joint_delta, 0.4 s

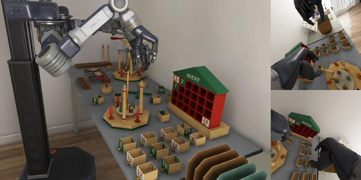R joints 75 83 -49 87 75 -93 3, 483 -450 373, 0 0 -100, 100 0 0, 22, tips 15 21 124, 15 73 126, 7 43 74, -10 40 66, -21 39 59. L joints -22 94 -84 51 75 -62 23, 491 -283 290, 1 -2 -100, -60 80 -2, 32, tips 15 -23 124, 24 -71 126, 6 -70 125, -10 -40 66, -21 -39 59. Torso joints 575. Base. Camera 293 -1262 568, 17 91 -37, 98 -17 4

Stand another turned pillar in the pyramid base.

R503494497505497503499501t500500500i501500499m500500500r500500500l500500500 L516451475501468551512499t500500500i500500500m500500500r500499500l500500500 T504
